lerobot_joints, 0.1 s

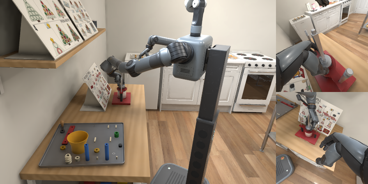R joints 24 72 -20 116 89 -73 13, 514 -256 273, -32 13 -94, 83 51 -21, 40, tips 17 18 124, 26 75 125, 6 75 124, -15 75 121. L joints 60 15 -44 47 89 -77 -41, 604 -11 130, -39 -4 -92, -23 97 5, 32, tips 17 -12 123, 26 -76 125, 6 -45 64, -14 -42 57. Torso joints 838. Base. Camera -257 1271 739, 44 -81 -40, -87 -49 3
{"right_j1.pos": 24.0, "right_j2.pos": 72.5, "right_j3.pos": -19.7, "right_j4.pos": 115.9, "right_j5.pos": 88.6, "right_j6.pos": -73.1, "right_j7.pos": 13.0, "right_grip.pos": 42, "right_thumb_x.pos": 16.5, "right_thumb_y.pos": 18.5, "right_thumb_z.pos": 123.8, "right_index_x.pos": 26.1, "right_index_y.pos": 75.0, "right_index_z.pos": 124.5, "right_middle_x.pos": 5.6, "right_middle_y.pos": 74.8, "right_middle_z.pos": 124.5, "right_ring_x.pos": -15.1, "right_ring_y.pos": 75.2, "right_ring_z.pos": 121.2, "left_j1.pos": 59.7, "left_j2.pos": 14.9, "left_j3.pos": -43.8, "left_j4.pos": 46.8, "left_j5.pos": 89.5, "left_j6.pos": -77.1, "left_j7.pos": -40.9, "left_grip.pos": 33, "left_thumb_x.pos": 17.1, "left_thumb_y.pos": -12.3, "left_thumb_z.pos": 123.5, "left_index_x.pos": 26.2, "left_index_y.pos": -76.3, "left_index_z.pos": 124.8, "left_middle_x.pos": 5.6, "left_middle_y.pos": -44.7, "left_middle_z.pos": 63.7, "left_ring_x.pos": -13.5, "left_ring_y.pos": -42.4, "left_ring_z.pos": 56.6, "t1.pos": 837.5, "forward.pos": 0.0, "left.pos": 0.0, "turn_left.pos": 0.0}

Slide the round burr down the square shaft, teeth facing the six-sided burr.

{"right_j1.pos": 24.0, "right_j2.pos": 72.5, "right_j3.pos": -19.7, "right_j4.pos": 115.9, "right_j5.pos": 88.6, "right_j6.pos": -73.1, "right_j7.pos": 13.0, "right_grip.pos": 42, "right_thumb_x.pos": 16.6, "right_thumb_y.pos": 18.2, "right_thumb_z.pos": 123.9, "right_index_x.pos": 26.0, "right_index_y.pos": 75.5, "right_index_z.pos": 124.7, "right_middle_x.pos": 5.6, "right_middle_y.pos": 74.5, "right_middle_z.pos": 124.2, "right_ring_x.pos": -15.5, "right_ring_y.pos": 75.5, "right_ring_z.pos": 121.2, "left_j1.pos": 59.7, "left_j2.pos": 14.9, "left_j3.pos": -43.8, "left_j4.pos": 46.8, "left_j5.pos": 89.5, "left_j6.pos": -77.1, "left_j7.pos": -40.9, "left_grip.pos": 37, "left_thumb_x.pos": 17.0, "left_thumb_y.pos": -9.2, "left_thumb_z.pos": 123.6, "left_index_x.pos": 26.3, "left_index_y.pos": -79.3, "left_index_z.pos": 125.1, "left_middle_x.pos": 5.6, "left_middle_y.pos": -44.3, "left_middle_z.pos": 64.0, "left_ring_x.pos": -13.3, "left_ring_y.pos": -42.0, "left_ring_z.pos": 56.9, "t1.pos": 837.5, "forward.pos": 0.0, "left.pos": 0.0, "turn_left.pos": 0.0}
